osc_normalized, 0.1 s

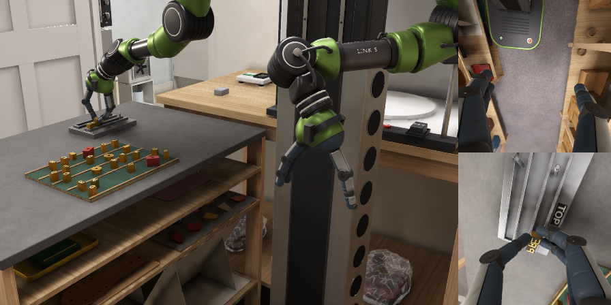R 89 -730 61, 3 -20 -98, -49 85 -19, 10, tips 0 -14 145, 12 11 146, -12 15 146. L 224 189 139, 0 0 -100, 0 100 0, 126, tips 0 75 145, 12 -74 147, -12 -74 147. Base. Camera 955 643 533, -69 -63 -36, -68 74 0

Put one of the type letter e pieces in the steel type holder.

[-0.003, 0.001, -0.007, 0.025, 0.003, 0.000, 1.00, 0.000, 0.000, 0.000, 0.000, 0.000, 0.000, 0.000, 0.000, 0.000, 0.000, 0.000, 0.000, 0.000, 0.000, 0.000, -1.00, 0.000, 0.000, 0.000, 0.000, 0.000, 0.000, 0.000, 0.000, 0.000, 0.000, 0.000, 0.000]
